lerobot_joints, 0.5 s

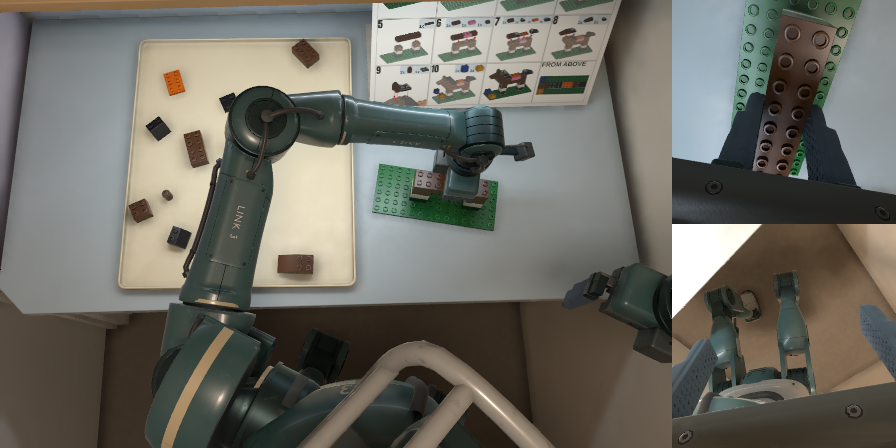R joints -19 140 57 112 -37 92 -123, 316 -169 376, 0 0 -100, 0 -100 0, 110. L joints 98 18 -109 83 -81 75 -10, 502 58 82, 1 0 -100, -96 -29 -1, 31. Torso joints 313. Base. Camera 112 84 1028, 24 12 -96, 45 -89 0
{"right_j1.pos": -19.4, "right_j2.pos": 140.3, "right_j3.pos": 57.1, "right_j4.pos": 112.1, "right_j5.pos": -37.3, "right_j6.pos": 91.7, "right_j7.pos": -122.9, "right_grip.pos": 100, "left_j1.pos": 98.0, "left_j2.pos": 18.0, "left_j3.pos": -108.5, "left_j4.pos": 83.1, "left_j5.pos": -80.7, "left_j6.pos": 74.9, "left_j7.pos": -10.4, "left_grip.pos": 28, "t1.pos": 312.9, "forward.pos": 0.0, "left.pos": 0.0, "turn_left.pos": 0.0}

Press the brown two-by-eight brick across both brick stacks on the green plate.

{"right_j1.pos": -19.4, "right_j2.pos": 140.3, "right_j3.pos": 57.1, "right_j4.pos": 112.2, "right_j5.pos": -37.4, "right_j6.pos": 91.6, "right_j7.pos": -122.9, "right_grip.pos": 100, "left_j1.pos": 98.0, "left_j2.pos": 18.1, "left_j3.pos": -108.5, "left_j4.pos": 83.3, "left_j5.pos": -80.7, "left_j6.pos": 74.8, "left_j7.pos": -10.1, "left_grip.pos": 41, "t1.pos": 313.2, "forward.pos": 0.0, "left.pos": -0.1, "turn_left.pos": 0.0}
